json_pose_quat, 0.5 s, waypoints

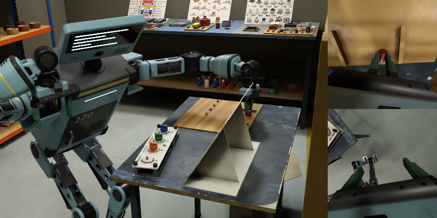R 337 -317 264, 0 -1 -100, 0 -100 1, 109. L 521 618 37, 0 0 -100, -3 100 0, 18. Base. Camera 1451 -956 776, -64 67 -37, 74 68 -4
{"right": {"position": [0.337, -0.317, 0.264], "rotation": [0.005, 1.000, 0.002, -0.002], "gripper": 0.109}, "left": {"position": [0.521, 0.618, 0.037], "rotation": [0.001, 0.014, -1.000, 0.000], "gripper": 0.018}, "base": [0.000, 0.000, 0.000]}

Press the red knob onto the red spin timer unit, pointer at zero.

{"left": {"position": [0.521, 0.613, 0.051], "rotation": [0.001, 0.010, -1.000, 0.000], "gripper": 0.000}}
